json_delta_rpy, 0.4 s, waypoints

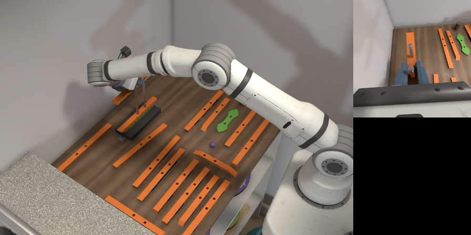R 740 -73 201, -8 -74 -67, -99 11 0, 19. Base. Camera 106 820 1168, 32 -60 -73, -88 -48 0

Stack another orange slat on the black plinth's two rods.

{"arm": {"position": {"x": -0.2, "y": -0.5, "z": -81.4}, "rotation": {"roll": 0.1, "pitch": 0.0, "yaw": 0.0}, "grip": 0.08}, "base": {"forward": 0.1, "left": 0.0, "turn_left": 0.0}}
